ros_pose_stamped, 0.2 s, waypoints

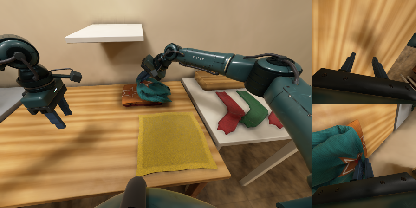R 656 -11 902, 36 66 -66, 2 71 71, 7. L 423 250 899, 0 1 -100, -100 -7 0, 50. Base. Head -8 40. Camera 113 -12 1188, 76 -11 -64, -14 -99 0
right_pose: {position: {x: 0.6558, y: -0.0105, z: 0.9017}, orientation: {x: 0.079, y: 0.908, z: 0.376, w: 0.166}}
right_gripper: {position: 0.0067}
left_pose: {position: {x: 0.4227, y: 0.2495, z: 0.8991}, orientation: {x: -0.731, y: 0.682, z: 0.004, w: 0.001}}
left_gripper: {position: 0.0502}
base: {forward: 0.0000, left: 0.0000, turn_left: 0.000}
head: {pan: -0.139, tilt: 0.700}

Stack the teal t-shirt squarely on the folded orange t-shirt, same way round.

right_pose: {position: {x: 0.6568, y: 0.0033, z: 0.8926}, orientation: {x: 0.080, y: 0.907, z: 0.379, w: 0.166}}
right_gripper: {position: 0.0073}
left_pose: {position: {x: 0.4228, y: 0.2495, z: 0.8991}, orientation: {x: -0.731, y: 0.682, z: 0.004, w: 0.002}}
base: {forward: 0.0000, left: 0.0001, turn_left: 0.000}
head: {pan: -0.137, tilt: 0.702}
